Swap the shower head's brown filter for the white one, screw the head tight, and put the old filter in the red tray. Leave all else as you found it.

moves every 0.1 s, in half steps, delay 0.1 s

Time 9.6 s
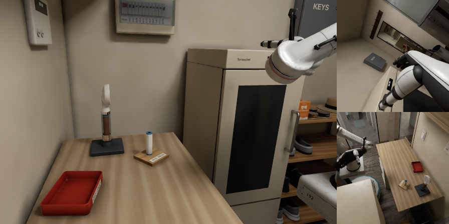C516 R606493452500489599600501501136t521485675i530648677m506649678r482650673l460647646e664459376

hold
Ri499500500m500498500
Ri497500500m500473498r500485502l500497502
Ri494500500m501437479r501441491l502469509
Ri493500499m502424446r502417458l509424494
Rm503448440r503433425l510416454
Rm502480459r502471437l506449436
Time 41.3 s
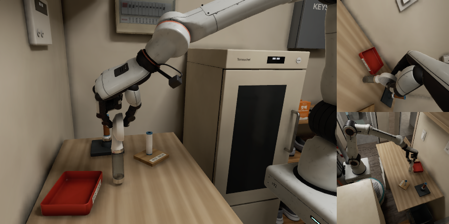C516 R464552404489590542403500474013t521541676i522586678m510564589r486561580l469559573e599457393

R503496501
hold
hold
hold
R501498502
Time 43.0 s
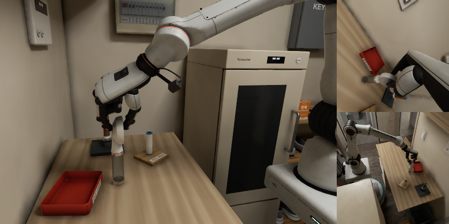C516 R464554405489590542403500474012t521541676i522586678m510564589r486561580l469559573e598457393

hold
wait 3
R502496499t500513497i502486496r499501499
Rt500506499i501494498
Rt500499500i500501500r500499500
Rr501499500
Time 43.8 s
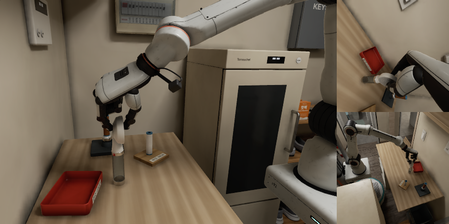C516 R464554405489590542403501474014t521540677i522586678m510564589r485561580l469559573e598457393

Rt500499500i500501500
R503494501t500498500i499502500
R503472501t500496500i499504500
R502448504498502501500t500492500i499511500m500498507r499498506l501497503
R497432519492506501500t501495500i500509500m500499506r499498505l501496505
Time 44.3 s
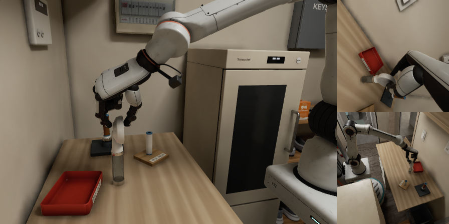C516 R464550405489590542403500474020t521536677i521591678m510564589r487560580l469559573e599457393

R493436538484510503500t500499500m499499511r500498510l501498507
R489458560476516504500t500502500m499500506r500499507l500499505
R488486571471518504500m500501506r500500506
R485502575469520505500m500500503r500500503l500500502
R485502575469520505500m500500503r500500502l501500502
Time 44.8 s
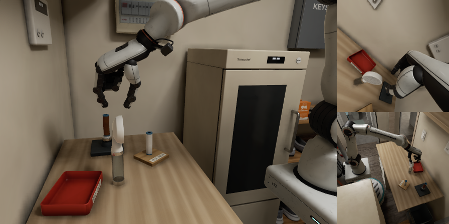C516 R461540419490597522401492490026t521534677i522599678m509562602r486557592l469555581e599457396

R485502575469520505500m500500503l501500503
R487502574470520507500m500500503r500500501
R487506574470520507500
R487510574472520506500l500500501
R486514576472520506500
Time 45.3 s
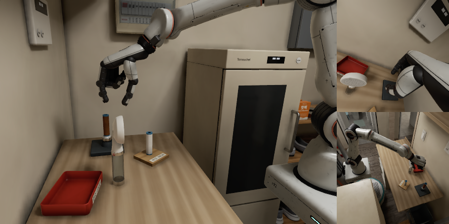C516 R456541436488599497401488510025t521534677i522599678m509562605r486557594l470555584e593459402

R488518576470520507500
R487522578470520507500
R487526578470520507500
R486532581470520507500
R484538582470520507500
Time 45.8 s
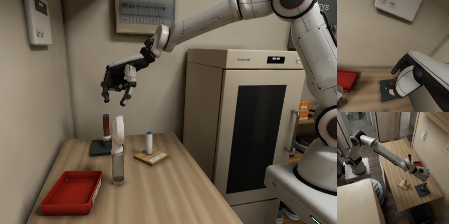C516 R451548459479593469406490533025t521534677i522599678m509562605r486557594l469555585e581467417

R485544579472520506500
R486544576474520505500
R490538566478516505500
R494528546485512505500
R498514521493508503500
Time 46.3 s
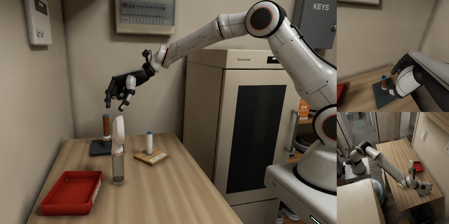C516 R447559477470582452413496549025t521534677i522599678m509562605r486557594l469555585e572478432

hold
hold
hold
R502498499500500500500
hold
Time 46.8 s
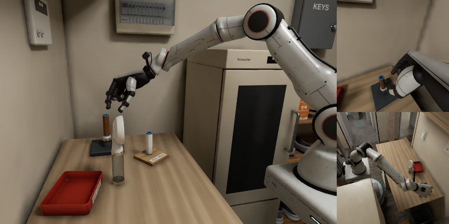C516 R446559478468582452414496550025t521534677i522599678m509562605r486557594l469555585e572478432

hold
R503496497
hold
R495508494
R485524487
R479534479
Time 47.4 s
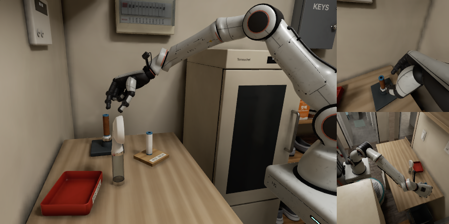C516 R446560477468582452414496550025t521534677i522599678m509562605r486557594l469555585e572479432

R479534472500498500500
R479526468
R480518465t500501500i500497500
R488510473t500505500i500493500
R495504485
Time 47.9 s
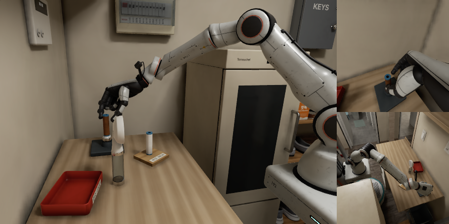C516 R439569469469582451413497549024t521535677i522598679m509562605r486557594l469555585e567482431

R500502496t500505500i500493499
Rt500504500i500493500
Rt500504500i500494500
Rt500499500i500495500
Ri501493500
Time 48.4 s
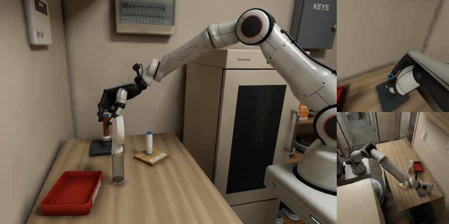C516 R439570468469582451413496549013t521541677i522587679m509562605r486557594l469555585e567482430

hold
Ri501494500
Rt501507499i501494498r500500499l501500499
Rt501514497i502488495m500500496r500500496l501501496
Rt501515497i502488495
